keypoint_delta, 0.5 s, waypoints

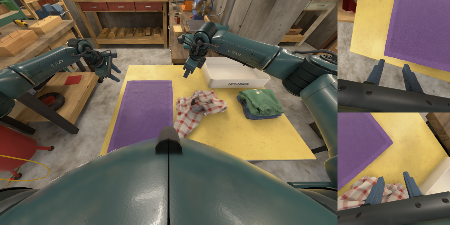R 98 352 507, -11 92 38, 47 -29 83, 44. L -282 396 535, 25 88 39, 1 40 -91, 43. Base. Head 0 54. Camera 1323, 0 81 58, 100 0 0

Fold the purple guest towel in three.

R439556568484498492439489503 L507508538512498494498505496 B500500500 E500500
